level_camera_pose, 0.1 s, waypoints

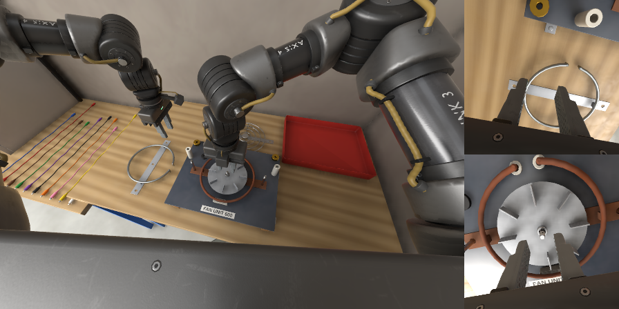R -17 436 253, 0 100 0, 97 0 -23, 32. L -243 421 403, 0 100 0, -23 0 -97, 36. Base. Head 3 55. Camera 583, 0 82 57, 100 0 0
R496609313500600500597500477032 L439605351500600500477500403036 B500500500 E500500

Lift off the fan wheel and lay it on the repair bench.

R496611313500600500598500478032 L439605351500600500476500403036 E502499
